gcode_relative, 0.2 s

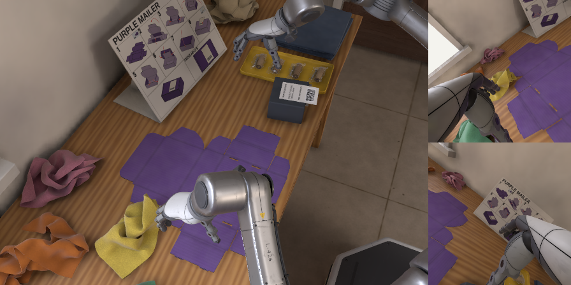R 672 -188 992, 0 0 -100, 100 0 0, 104, tips 9 -10 133, 25 112 135, 7 113 135, -11 113 131. L 621 337 931, -16 -2 -99, -99 3 15, 104, tips 9 10 133, 25 -112 135, 6 -113 135, -11 -113 131. Base. Camera 364 771 1832, 27 -58 -77, -91 -41 -1

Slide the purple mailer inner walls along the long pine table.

T2 G91 G1 X19.7 Y-14.5 Z8.0 A0.7 B2.1 C0.6 S103.7
